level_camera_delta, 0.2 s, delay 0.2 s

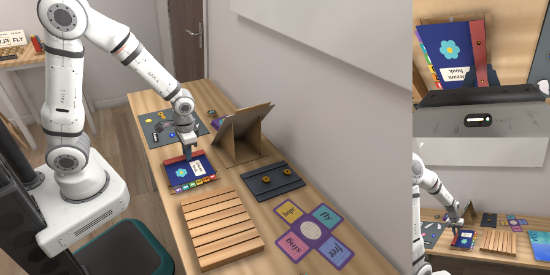R -82 625 685, 0 100 0, -39 0 92, 24. Base. Camera 669, -1 62 78, 100 2 0

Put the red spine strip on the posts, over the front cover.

R500502499500500500476 B500500500
